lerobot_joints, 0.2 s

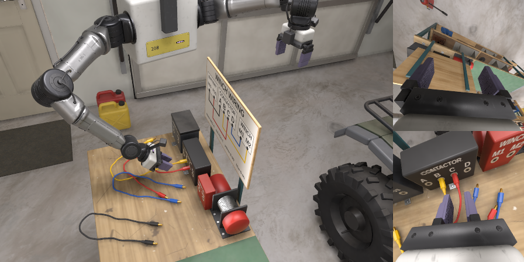R joints 90 51 -140 106 -133 -8 21, 464 -212 98, 29 71 -64, 93 -38 0, 26. L joints 112 37 -92 82 -74 101 -41, 578 225 507, 3 -3 -100, 100 5 3, 94. Torso joints 481. Base. Camera 1232 -548 1026, -63 39 -67, 51 86 1
{"right_j1.pos": 89.7, "right_j2.pos": 50.9, "right_j3.pos": -139.8, "right_j4.pos": 106.0, "right_j5.pos": -132.7, "right_j6.pos": -8.5, "right_j7.pos": 21.0, "right_grip.pos": 28, "left_j1.pos": 111.8, "left_j2.pos": 37.2, "left_j3.pos": -92.0, "left_j4.pos": 82.0, "left_j5.pos": -74.3, "left_j6.pos": 101.3, "left_j7.pos": -41.1, "left_grip.pos": 100, "t1.pos": 481.4, "forward.pos": 0.0, "left.pos": 0.0, "turn_left.pos": 0.0}

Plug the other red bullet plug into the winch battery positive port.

{"right_j1.pos": 81.3, "right_j2.pos": 57.3, "right_j3.pos": -127.1, "right_j4.pos": 106.7, "right_j5.pos": -129.4, "right_j6.pos": -0.2, "right_j7.pos": 18.5, "right_grip.pos": 28, "left_j1.pos": 111.8, "left_j2.pos": 37.2, "left_j3.pos": -92.0, "left_j4.pos": 82.0, "left_j5.pos": -74.3, "left_j6.pos": 101.3, "left_j7.pos": -41.1, "left_grip.pos": 100, "t1.pos": 481.3, "forward.pos": 0.0, "left.pos": 0.1, "turn_left.pos": 0.0}
